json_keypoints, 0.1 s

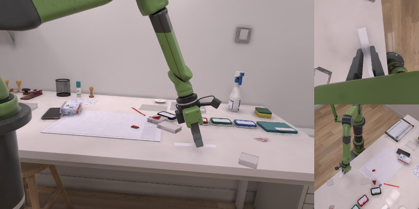R 519 -113 35, 26 -22 -94, -66 -75 0, 20. Camera -2 -465 332, 66 71 -27, 74 -67 6
{"arm": {"points": [487.9, -86.0, 148.0, 531.9, -97.9, 35.2, 505.6, -127.9, 35.2]}}

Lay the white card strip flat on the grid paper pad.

{"arm": {"points": [484.7, -72.0, 155.4, 527.9, -81.7, 42.2, 504.1, -111.9, 42.2]}}
